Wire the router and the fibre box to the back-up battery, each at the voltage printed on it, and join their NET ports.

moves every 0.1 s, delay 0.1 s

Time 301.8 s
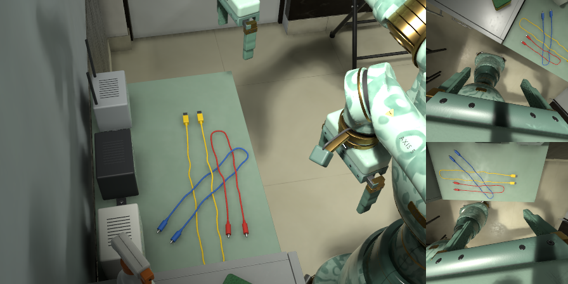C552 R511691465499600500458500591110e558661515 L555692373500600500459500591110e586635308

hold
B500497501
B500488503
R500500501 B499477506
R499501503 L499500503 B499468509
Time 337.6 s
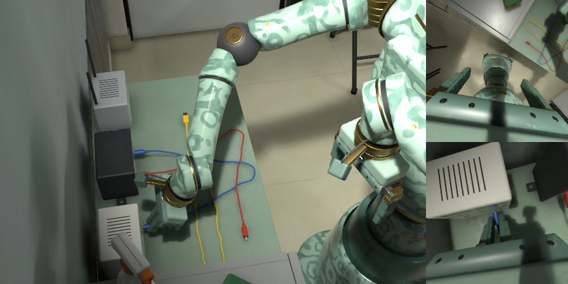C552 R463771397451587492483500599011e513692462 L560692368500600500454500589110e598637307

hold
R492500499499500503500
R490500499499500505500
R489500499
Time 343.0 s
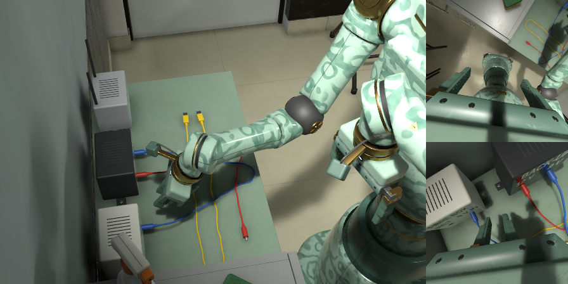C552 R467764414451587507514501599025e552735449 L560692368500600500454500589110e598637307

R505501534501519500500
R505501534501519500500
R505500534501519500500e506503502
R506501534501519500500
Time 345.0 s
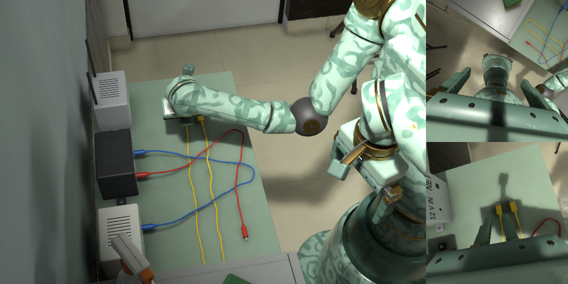C552 R480767478493587549599500513025e555736448 L560692368500600500454500589110e598637307

hold
hold
R501509504
R501518507500501500500e503505512
R502525510500502500500e503506515
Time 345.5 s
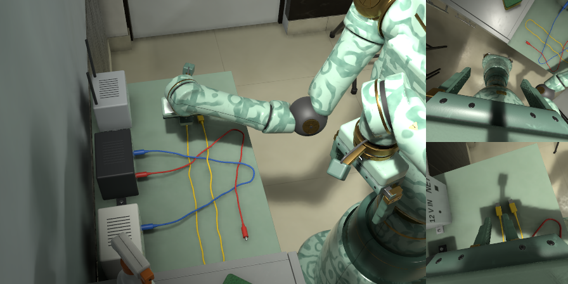C552 R480768479493587550599500513025e555736449 L560692368500600500454500589110e598637307

R501525509500502500500e502505514
R501520508
R501512506
R500507504
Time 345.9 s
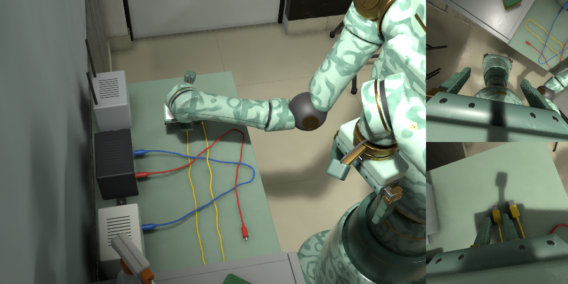C552 R480778483495586550599500510025e556738455 L560692368500600500454500589110e598637307

R500505503
hold
hold
hold
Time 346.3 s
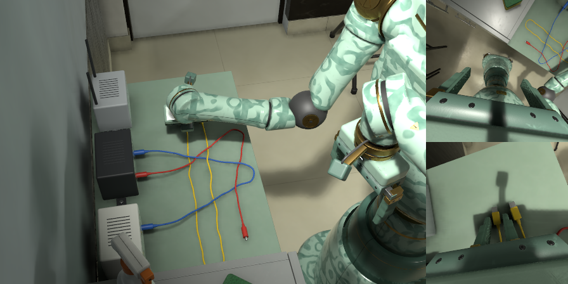C552 R480779484495586550599500510025e556738456 L560692368500600500454500589110e598637307

R500502501500500500475
hold
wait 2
R501498501
R501490501
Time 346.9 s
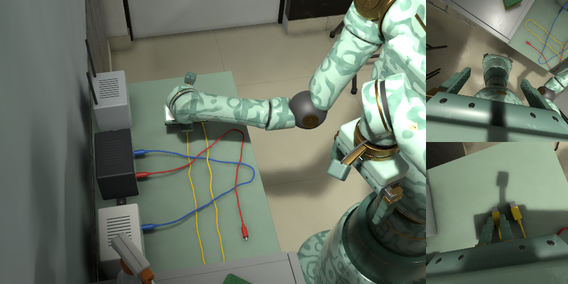C552 R480779484494586550599501510014e556738456 L560692368500600500454500589110e598637307

R499483501500499500500
R498480502500496500500
R495482505500492500500
R491486508500487500500
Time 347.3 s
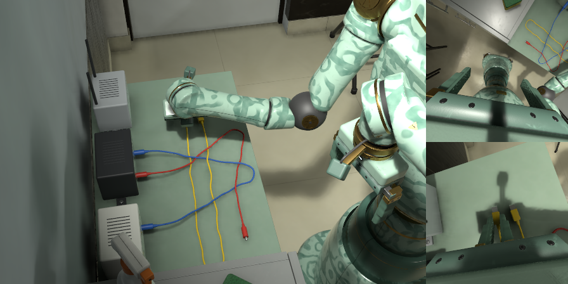C552 R480774484493587550599500513014e556738455 L560692368500600500454500589110e598637307

R489490510500483500500
R488492511500481500500
R488492511500481500500e501504526
R488492511500481500500
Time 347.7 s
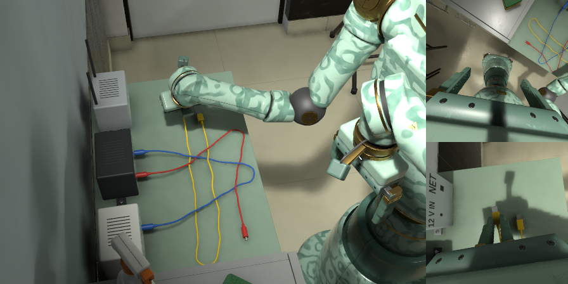C552 R476769488483587547594500535014e556739460 L560692368500600500454500589110e598637307

R488493511499481500500
R488493511499481500500
R487492511500481500500
R488492510500480500500
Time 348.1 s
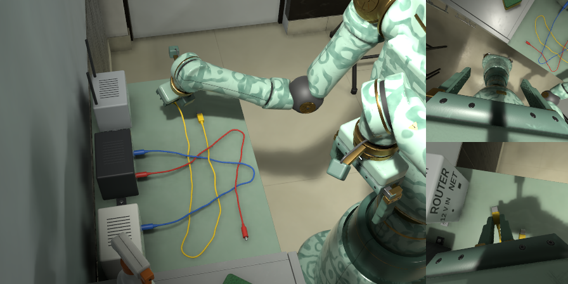C552 R470766493471587540581500559014e556740471 L560692368500600500454500589110e598637307

R488492510500481501500
R488492510499481501500e500496529
R489493510499481500500
R489493510500480500500
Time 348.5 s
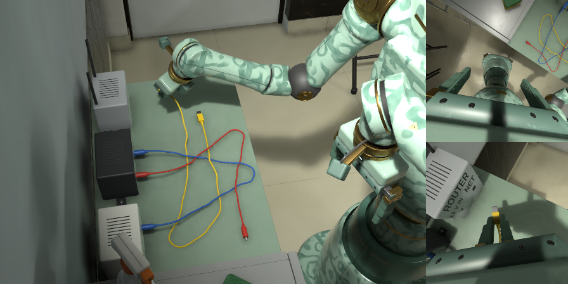C552 R465763497460586531561500579014e556739482 L560692368500600500454500589110e598637307

R489493509500481500500
R489492509500481500500
R489492510499481500500
R489492510499480500500
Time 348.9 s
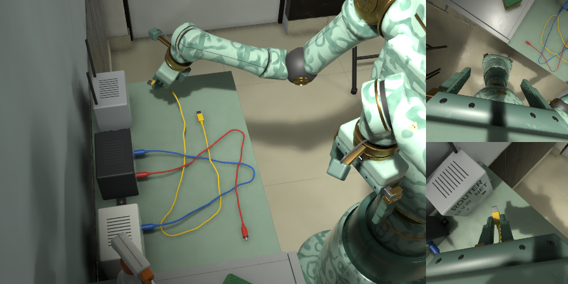C552 R460760500454587519537499593014e555736492 L560692368500600500454500589110e598637307

R490492510499480500500
R490492509500481501500
R490492509500482501500
R490492509500482500500
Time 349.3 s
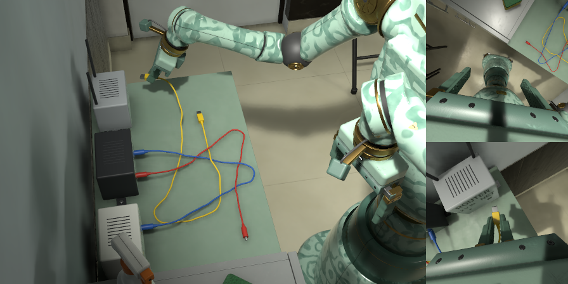C552 R456757505450587505509500600014e553731501 L560692368500600500454500589110e598637307

R492493508500484500500
R494494506500487500500
R496496504500492500500
hold
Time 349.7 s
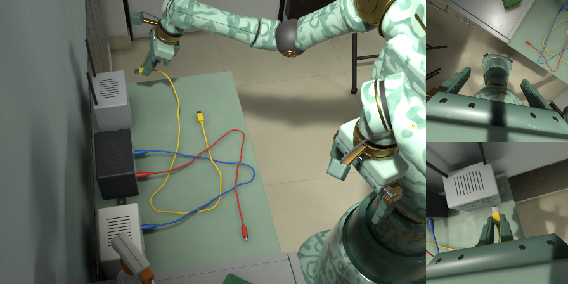C552 R452754508451587493486500599014e550726507 L560692368500600500454500589110e598637307

hold
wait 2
R501500500
R501501500
hold
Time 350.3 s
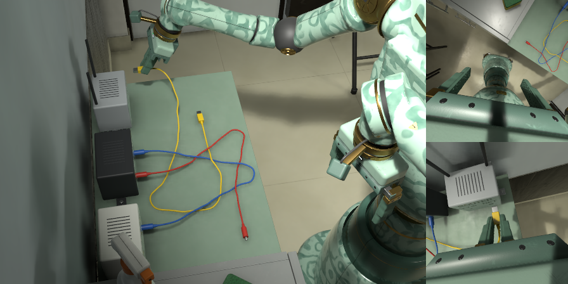C552 R452754508451587492483500599014e549725507 L560692368500600500454500589110e598637307

hold
hold
R500510497500499500500
R499521494
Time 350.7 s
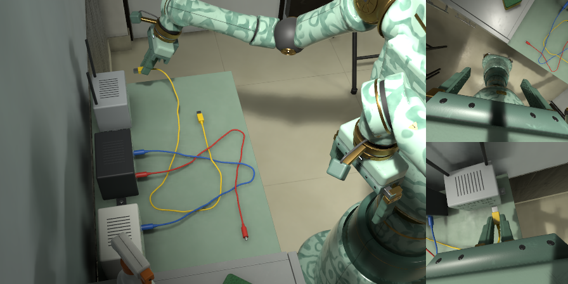C552 R452755508451587492483500599014e549726507 L560692368500600500454500589110e598637307

R498530492
R497531492
R497526493
R496517495
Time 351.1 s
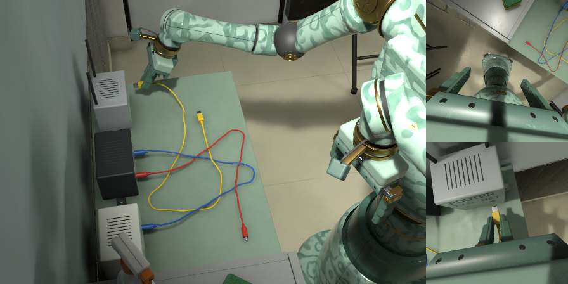C552 R451767505451587491482500598014e550728504 L560692368500600500454500589110e598637307

R495509497
R495503498
R495500499
R495499499
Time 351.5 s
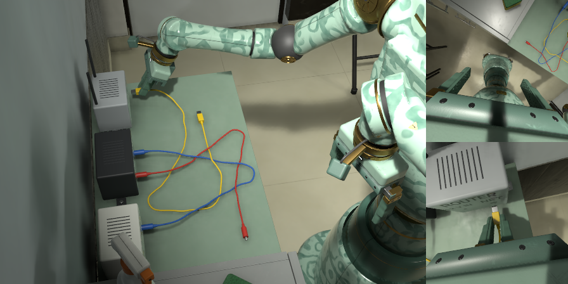C552 R448771504451587491482500598014e548728502 L560692368500600500454500589110e598637307

R495499499
R495499499
R495500499
R495500499
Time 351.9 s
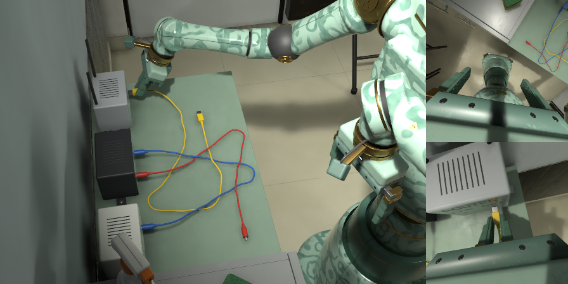C552 R446771503451587492482500598014e546727502 L560692368500600500454500589110e598637307

R495500499
R494500499500500501500
hold
hold
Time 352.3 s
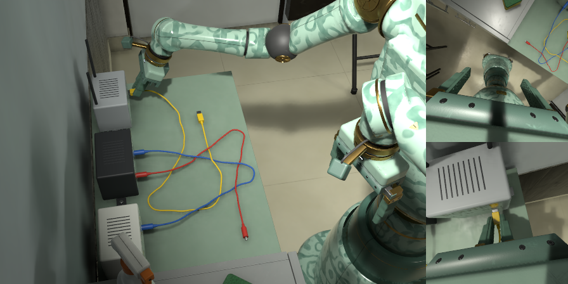C552 R445771503451587492483499598014e544726501 L560692368500600500454500589110e598637307

R494500499499500502500
R491501498499500503500
R490501498499500503500
R491500498
R493500498500500500500
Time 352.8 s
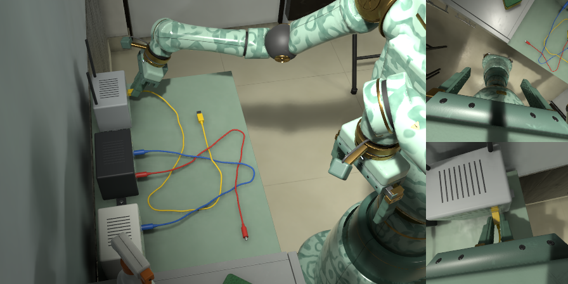C552 R443771503449586491482500598014e543725500 L561692368500600500454500589110e598637307

hold
R493500498500500499500
R492499498500500499500
hold
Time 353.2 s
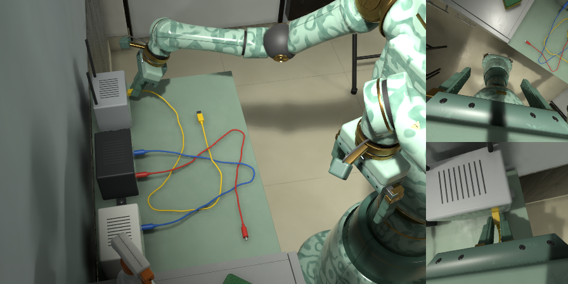C552 R443771503451587491482500598014e542724500 L561692368500600500454500589110e598637307

hold
R491500498
R491500498499500503500
hold
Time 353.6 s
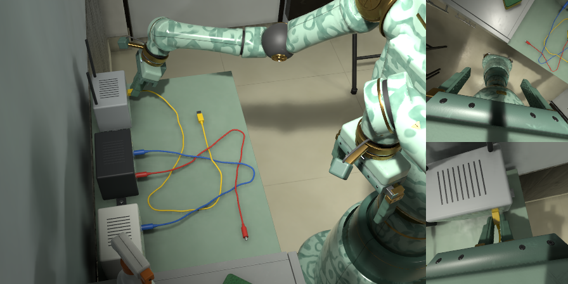C552 R443771503453588492482500598014e541724500 L561692368500600500454500589110e598637307

hold
hold
R495500499
R499500499
R501500499
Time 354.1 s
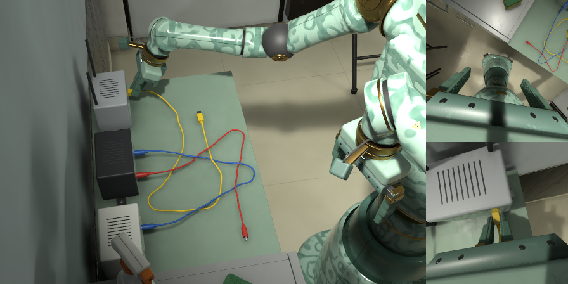C552 R443771503452587492482500598014e542724500 L561692368500600500454500589110e598637307

R501500499
R501500499
hold
hold
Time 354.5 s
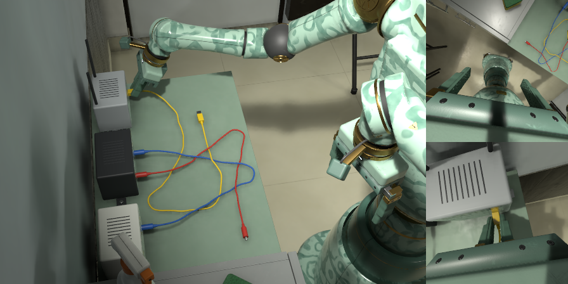C552 R443771503450586491483500598014e543725500 L560692368500600500454500589110e598637307

R501500499500500500512
hold
hold
hold
R502496501
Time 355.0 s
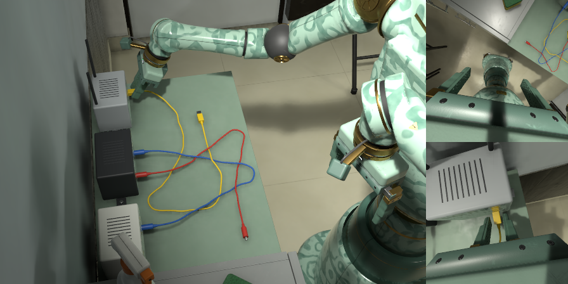C552 R444771503450586492483500598026e543725500 L560692368500600500454500589110e598637307

R505489501
R509484501500501500500
R513483500500504500500
R515487497500509499500
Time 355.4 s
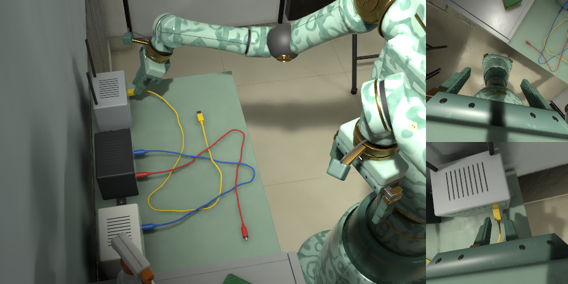C552 R446766503450586492484500599026e545726502 L560692368500600500454500589110e598637307

R517492494500513499500
R518497492500516500500
R518500491500518500500
R519501491500519500500
